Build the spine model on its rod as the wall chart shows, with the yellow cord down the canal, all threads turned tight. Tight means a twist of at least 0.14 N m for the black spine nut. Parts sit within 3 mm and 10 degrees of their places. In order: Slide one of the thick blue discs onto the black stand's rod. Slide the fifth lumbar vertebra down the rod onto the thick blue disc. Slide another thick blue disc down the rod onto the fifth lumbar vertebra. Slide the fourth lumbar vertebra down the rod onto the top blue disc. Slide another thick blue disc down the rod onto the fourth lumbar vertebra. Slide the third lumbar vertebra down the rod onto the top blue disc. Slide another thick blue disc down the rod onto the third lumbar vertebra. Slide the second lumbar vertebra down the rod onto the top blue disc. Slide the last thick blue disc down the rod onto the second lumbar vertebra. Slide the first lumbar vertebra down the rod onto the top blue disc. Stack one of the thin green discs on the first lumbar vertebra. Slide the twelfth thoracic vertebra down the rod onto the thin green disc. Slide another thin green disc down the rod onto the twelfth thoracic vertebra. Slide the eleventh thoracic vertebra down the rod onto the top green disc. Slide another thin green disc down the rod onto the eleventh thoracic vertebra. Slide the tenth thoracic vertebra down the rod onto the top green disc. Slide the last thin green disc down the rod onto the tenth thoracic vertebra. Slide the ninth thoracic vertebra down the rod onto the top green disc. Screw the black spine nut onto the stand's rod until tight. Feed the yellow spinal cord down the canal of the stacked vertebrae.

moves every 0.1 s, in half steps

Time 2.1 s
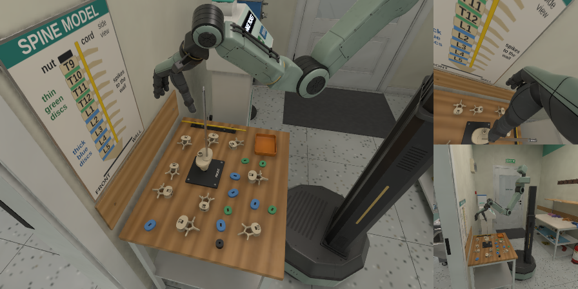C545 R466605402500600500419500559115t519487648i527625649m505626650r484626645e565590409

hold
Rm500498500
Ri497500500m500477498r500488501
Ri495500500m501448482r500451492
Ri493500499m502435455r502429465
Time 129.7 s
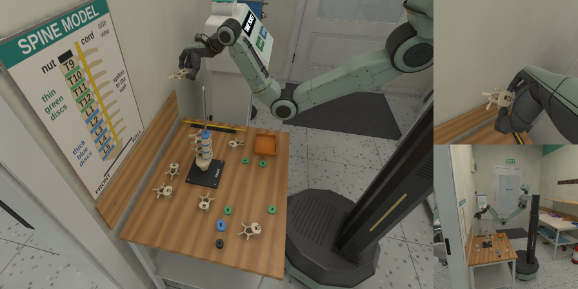C545 R465622473455586479454498589026t522525629i522586631m508554576r487552567e564638443

R496480504
R499492501
hold
hold
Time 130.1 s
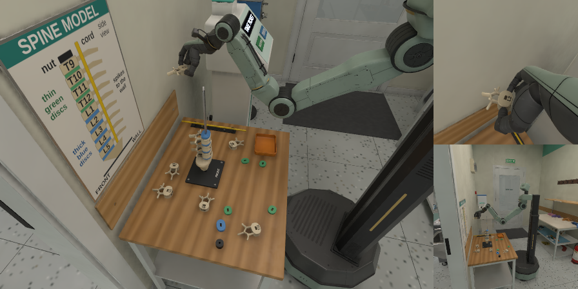C545 R464619474454586480458498591026t522525629i522586631m508554576r487552567e562636442

hold
B494500500
B484500500
B472500500
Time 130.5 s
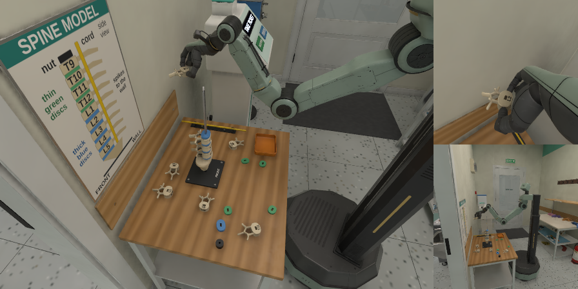C545 R467620471454587480458498591026t522525629i522586631m508554576r487552567e565636441

R506492494501502501500 B461500500
B453500500
R503498497 B449500499
B447500499
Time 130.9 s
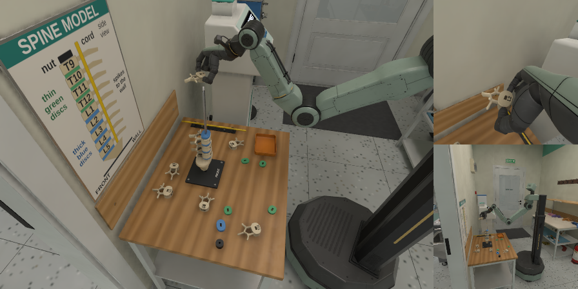C545 R485619458453586481459498591026t522525629i522586631m508554576r487552567e581636429

B448500500
B452500500
B459500500
B469500500
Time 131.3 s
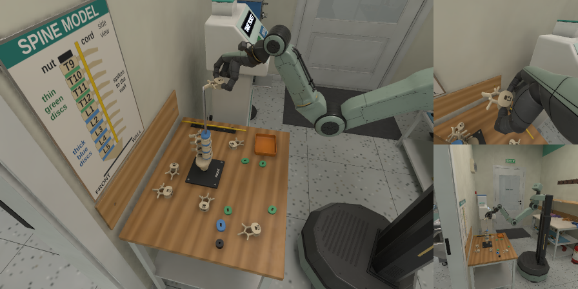C545 R502618446453586481459497591026t522525629i522586631m508554576r487552567e598636416

B480500500
hold
hold
hold
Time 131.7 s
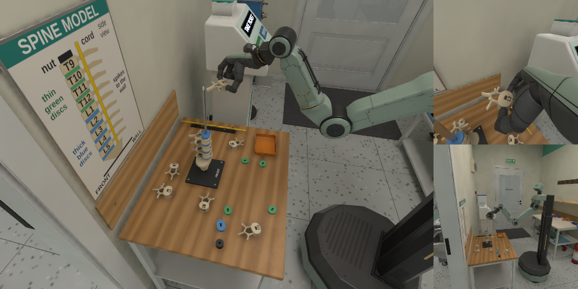C545 R504619445453586481459498591026t522525629i522586631m508554576r487552567e602636413

hold
hold
R493478487500508500500
R479460476500518500500
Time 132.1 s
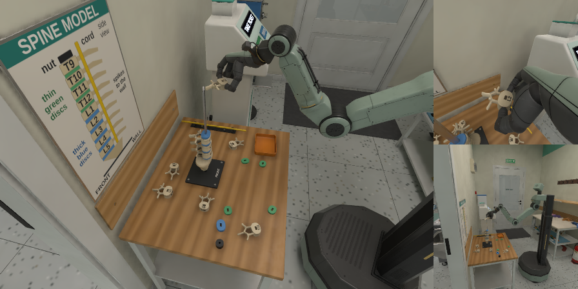C545 R503616443452586483463498593026t522525629i522586631m508554576r487552567e601635412

R471444461499528501500
R466432450499534501500
R466430444501536501500
R467436443501536501500
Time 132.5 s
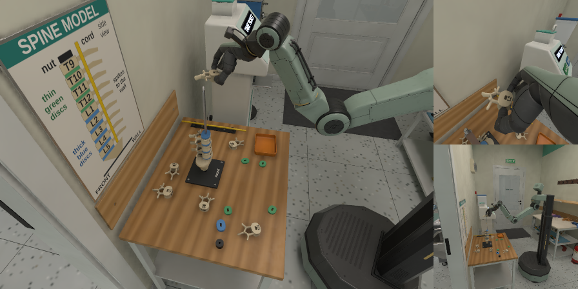C545 R495602433449586495488498599026t522525629i522586631m508554576r487552567e590622401

R469446441500534500500
R470456437500534500500
R476472434500534500500
R482486435500530500500
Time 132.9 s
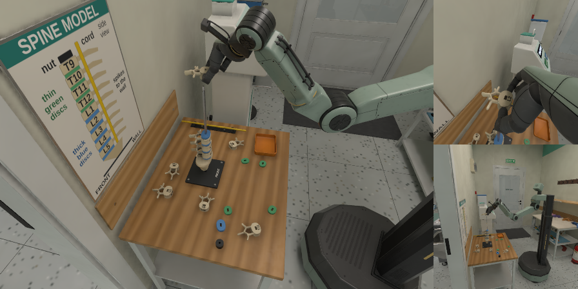C545 R489594419449586508514499599026t522525629i522586631m508554576r487552567e583606388

R488500445500522500500
R492506460499514499500
R496506482499508499500
hold
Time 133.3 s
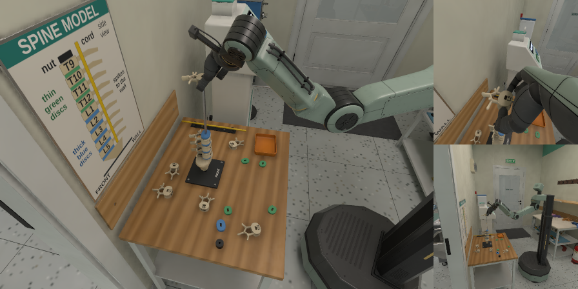C545 R488595412451586513524499597026t522525629i522586631m508554576r487552567e581599381

hold
hold
R500508500500498500500
R500516500500496500500
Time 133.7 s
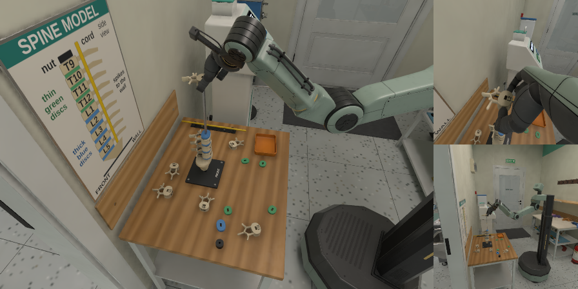C545 R488596412451586513523499597026t522525629i522586631m508554576r487552567e581600381

R501516501
R501512501
R500506500
hold
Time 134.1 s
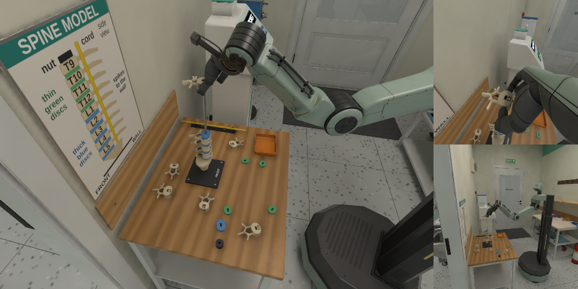C545 R488598412451586512522499598026t522525629i522586631m508554576r487552567e582603381

R500500500
hold
R500502500
R500510500
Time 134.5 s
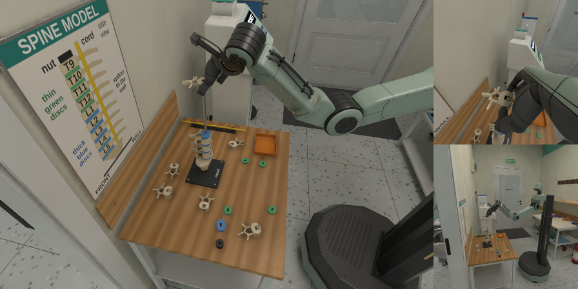C545 R488599412451586512522499598026t522525629i522586631m508554576r487552567e582603381

R500522500
R500528500
R500532500
R500550500
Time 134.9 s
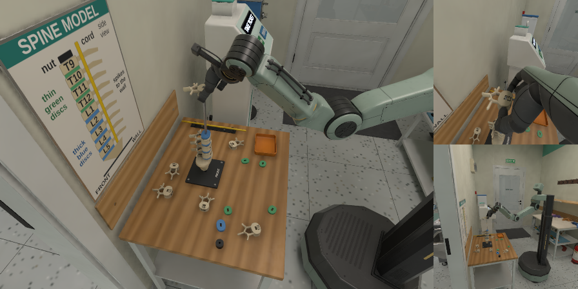C545 R488605412450586512522499598026t522525629i522586631m508554576r487552567e583607381

R500570500
R499584501
R499588501
R500590500
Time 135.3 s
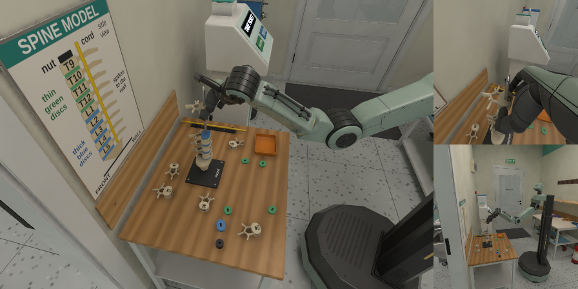C545 R488624412451586513522499597026t522525629i522586631m508554576r487552567e588617381

R500590500
R500586500
R500578500500500500500
R500560500
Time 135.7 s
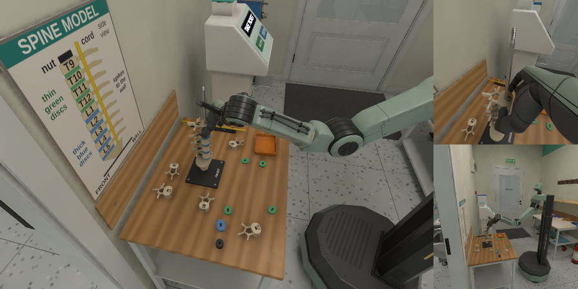C545 R488642412451586513522498597026t522525629i522586631m508554576r487552567e592626382

R499542501t501506498i501493498
R500522500t500502499i500498499
R500510500t500499500i500500501
Ri500501500
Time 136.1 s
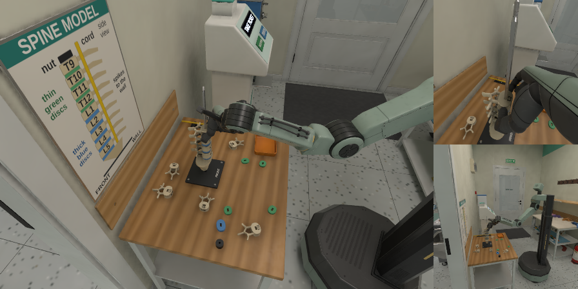C545 R488646412451586513522498597027t522524629i522587631m508554576r487552567e594628382

Rt500498500
Ri500501500
Rt499497502i500503500
Rt498496503i500504500
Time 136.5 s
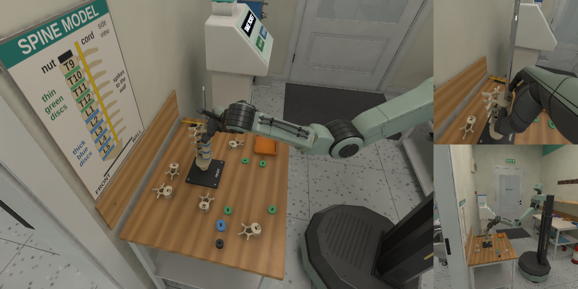C545 R488646412451586513522499597031t521522630i522589631m508554576r487552567e594628382

Rt499497502i500503500
R503498500t500500499i499501501m500499506r500498505
R521490496m500500507r500496508
R541482491500498500500t501503497i500497499m500499512r500497512
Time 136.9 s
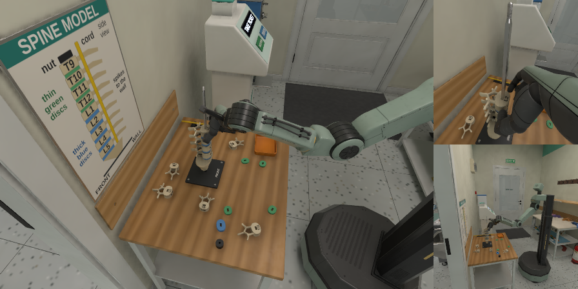C545 R491645411451586512522499598032t521521630i521591632m508553582r487549573e595630382

R556482480500492500500t501506498i501495499m500499509
R557490470500482500500t500503500i500498500m500499505r500500504
R540510464500472497500t500500499i500500499m500500502r500500501
R519528462500466497500t500502500i500499500
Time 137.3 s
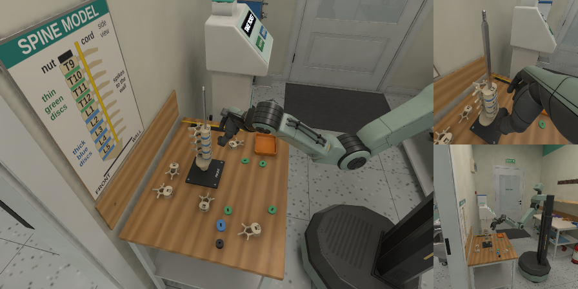C545 R501645404450586504505499600027t521524629i522588630m508552589r487548579e604641381

R508536462500464497500t500500501i500496499m499500500
R504538463500464497500t500499500i500499500m500500501
R505538462500462500500t501501500i500499500m500500501
R506538463500462500500t501502499m501500500
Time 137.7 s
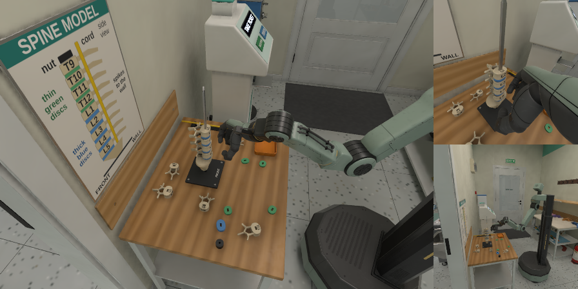C545 R502654395452587490477498597025t522525629i522586630m508552590r487548579e613650381

R506540463499464499500
R505540462499464499500m500500499
R502540462500462500500
R502540462500462500500
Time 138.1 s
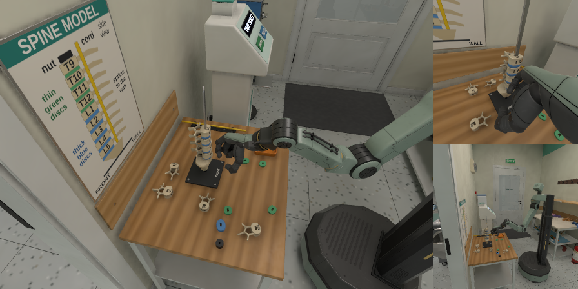C545 R503663386458588478450498587023t522527629i522586630m508552589r487548579e620656383

R502540462499464501500
R501540463499464501500
R501542463500462500500
R502542462500462500500
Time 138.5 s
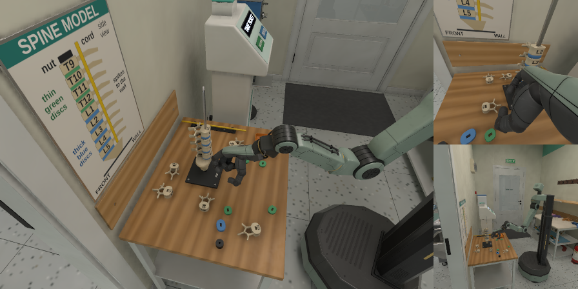C545 R504672377466588467427498569023t522527629i522586630m508552589r487548579e625659385

R502542462500464500500
R501542460499464501500
R501544460499462501500
R502544462500462500500
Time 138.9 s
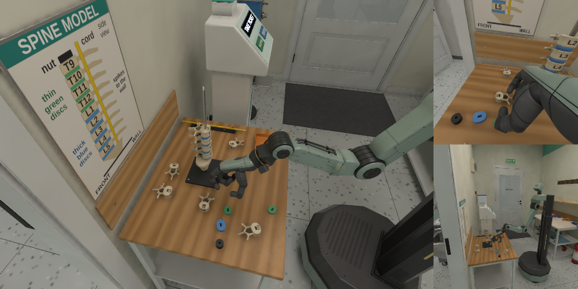C545 R505681367477588459411498545023t522527629i522586630m508552589r487548579e628661387

R504542460500464500500
R502542459499464501500
R502540462499466501500
R502538465497468500500
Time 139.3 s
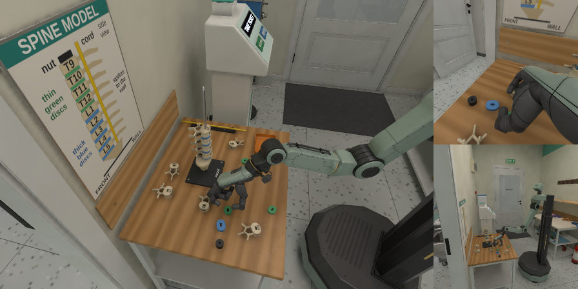C545 R506691358488588454402497520023t522527629i522586630m508552589r487548579e627661388

R502530470497474500500
R500520480499482501500
R502510490
hold
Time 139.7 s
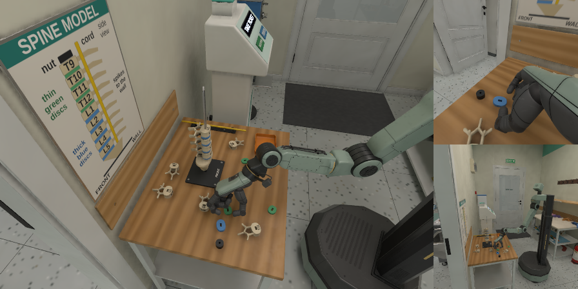C545 R506695355493588452400497508023t522527629i522586630m508552589r487548579e626660388

hold
hold
R487512490
R476524478501504499500
R475534474
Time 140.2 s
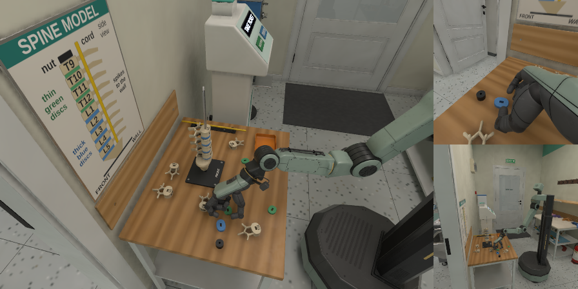C545 R504697352493588452400498510023t522527629i522586630m508552589r487548579e623658387

R481542480500504500500
R489538491
R497530497t500501500i500498500
R500518500t500505500i501495500
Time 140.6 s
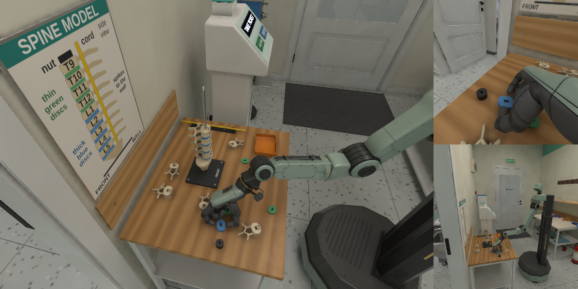C545 R501705349493588452401498511023t522527629i522585630m508552589r487548579e621657385

R500510500t500508500i501492500
Rt500510500i501495500
Rt500504500i499500500
Rt499498499i500498499m500500499r500500499
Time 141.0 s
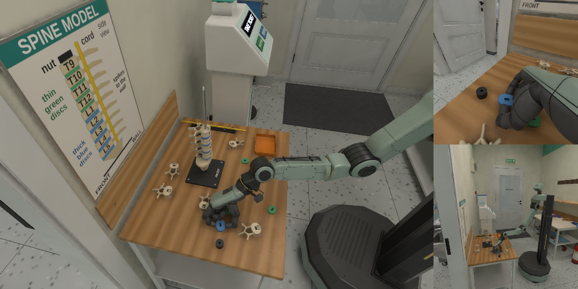C545 R501706349492588452401498511015t523533629i523582631m508552589r487548579e621657385

Rt500498499i501496498m500500496r500500496
hold
Rt500502500i501496499m500500496r500500496
Rm500500496r500500497
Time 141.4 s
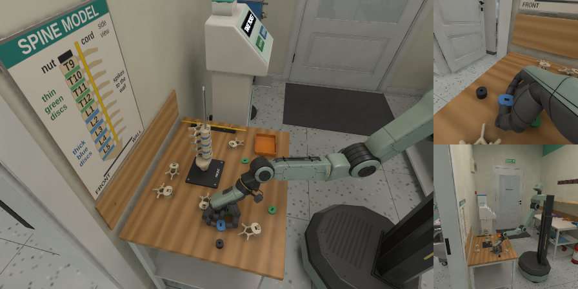C545 R501706350492588452401498511016t523531628i523580630m508553585r487548575e621657385

Rt499502500m500500496r500500497
R500500500m500500496r500501497
R500490500t499502499i500496499
R500478500i500497499m500501498r500501498
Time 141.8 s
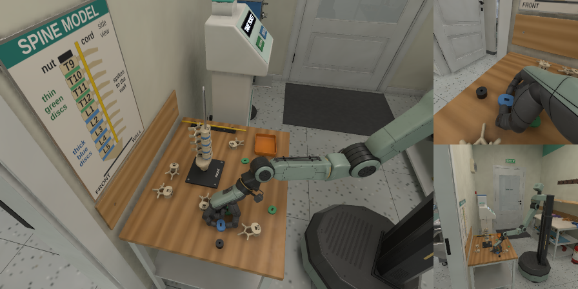C545 R501706350493588453401498511016t523531629i523580630m508553580r487549572e621657385

R500458500t500501499r500501499
R501440501m500500501r500501500
R500420508r500500501
R500408517500502500500m500499502r500500502
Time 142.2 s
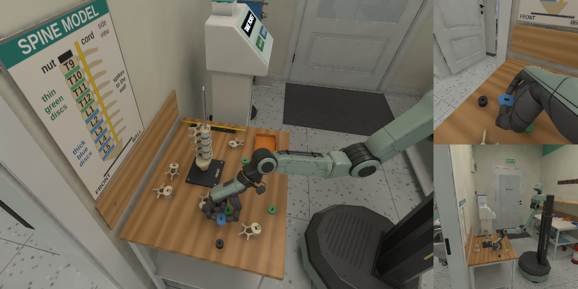C545 R501693350492588453401497512016t523531629i523580630m508553581r487550571e621657385

R498402524500504500500m500500501
R498400530501504499500
R498402535501504499500t500502499m500500499r500500499
R499404537501506499500i501496499m500500498r500501498
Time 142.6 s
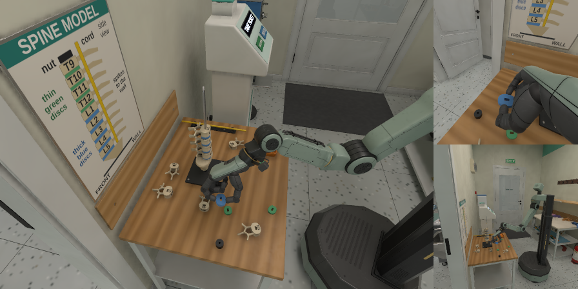C545 R501671357490588454401497515016t523531629i523580630m508553581r487550573e617654387

R498402538500506500500m500501497r500501497
R499404540500504500500
R499404542501506499500
R499406542501506499500
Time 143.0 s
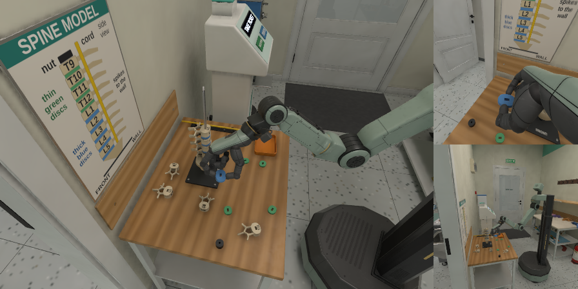C545 R501650365488588454402497520016t523532629i523580631m508554579r487551570e611649390

R499406542501506499500
R500406544501506499500
R499406545501508499500
R498408547501508499500
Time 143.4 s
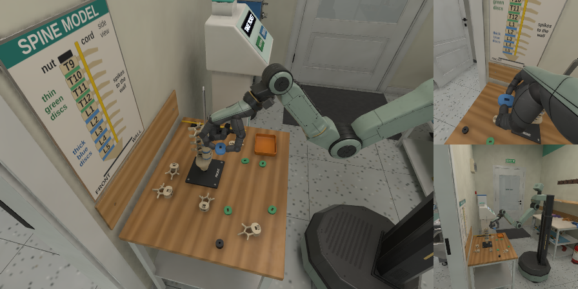C545 R500629375485589456403497526016t523532629i523580631m508554578r487551570e602640394

R496408548500506500500
R496410551500508500500t500501499i500497499
R493414554501508499500t500500499m500499501r500499501
R489418558501508499500m500499502r500499502
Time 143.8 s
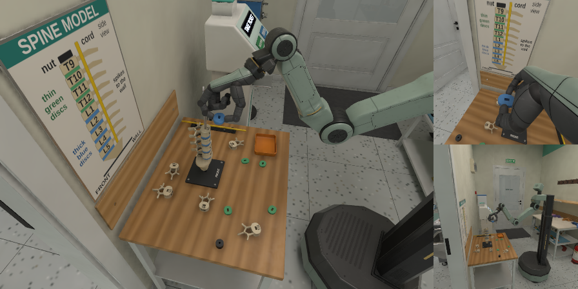C545 R499609387483589457405497532016t523531628i523580631m508554579r487551570e593627400

R482428565500508500500m500499503r500499503
R473440573499510501500t500501500
R464464576497510500500
R459484573497508500500
